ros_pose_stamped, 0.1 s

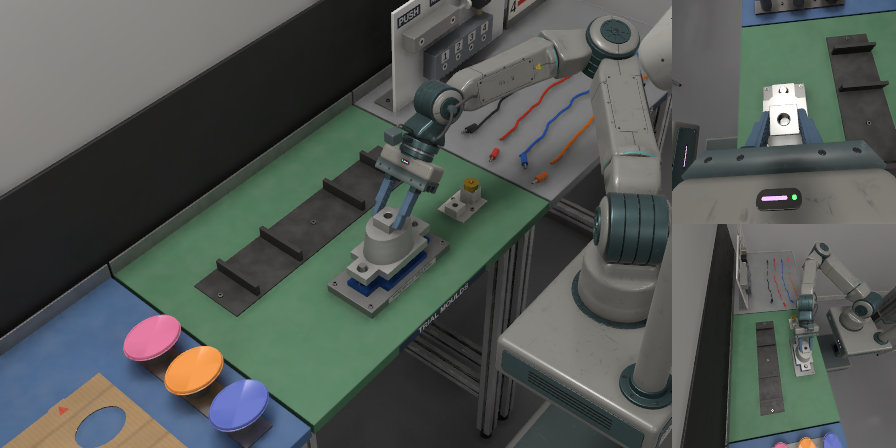R 440 180 138, 0 65 -76, 100 -1 0, 39. Base. Camera -370 1121 1307, 51 -51 -69, -74 -67 -6
pose: {position: {x: 0.4400, y: 0.1803, z: 0.1381}, orientation: {x: -0.666, y: -0.662, z: -0.244, w: 0.242}}
gripper: {position: 0.0388}
base: {forward: 0.0000, left: 0.0000, turn_left: 0.000}

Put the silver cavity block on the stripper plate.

pose: {position: {x: 0.4392, y: 0.1782, z: 0.1317}, orientation: {x: -0.664, y: -0.662, z: -0.247, w: 0.244}}
gripper: {position: 0.0287}
